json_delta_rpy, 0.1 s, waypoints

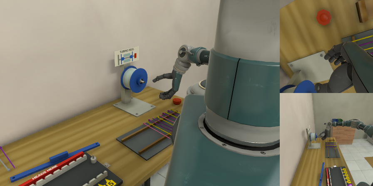R 270 -764 116, 90 -5 -44, -45 -9 -89, 62, tips 15 8 124, 21 85 125, 4 86 126, -13 85 122, -28 88 109. Base. Camera 94 192 511, 25 -88 -40, -96 -27 0

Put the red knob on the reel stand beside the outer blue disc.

{"arm": {"position": {"x": -8.9, "y": -14.3, "z": -9.5}, "rotation": {"roll": -3.9, "pitch": 9.4, "yaw": 7.7}, "thumb": {"thumb_x": -0.1, "thumb_y": -0.3, "thumb_z": 0.0}, "index": {"index_x": -0.1, "index_y": -0.7, "index_z": 0.0}, "middle": {"middle_x": 0.0, "middle_y": 0.2, "middle_z": 0.0}, "ring": {"ring_x": 0.0, "ring_y": -0.7, "ring_z": 0.0}, "little": {"little_x": 0.1, "little_y": 0.0, "little_z": 0.0}}, "base": {"forward": 0.6, "left": 0.1, "turn_left": 0.0}}
